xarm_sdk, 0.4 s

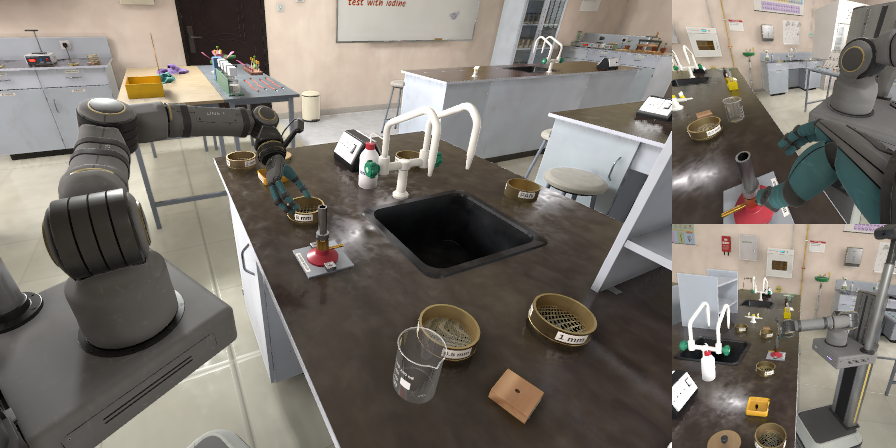R 432 -8 145, 22 -67 -71, -95 -31 -1, 55, tips 12 5 105, 20 73 106, 5 73 105. Camera -61 -490 503, 68 52 -52, 62 -78 2
arm.set_servo_cartesian([432.0, -8.5, 144.7, -179.6, -44.8, -72.2])
arm.set_gripper_position(583)
arm.move_thumb(12.2, 5.4, 104.5)
arm.move_index(20.5, 73.4, 105.6)
arm.move_middle(5.1, 73.2, 105.4)

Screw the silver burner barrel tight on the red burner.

arm.set_servo_cartesian([424.3, 15.1, 179.3, -179.9, -44.9, -72.1])
arm.set_gripper_position(586)
arm.move_thumb(12.2, 5.2, 104.1)
arm.move_index(20.4, 73.5, 105.3)
arm.move_middle(5.0, 73.9, 105.2)
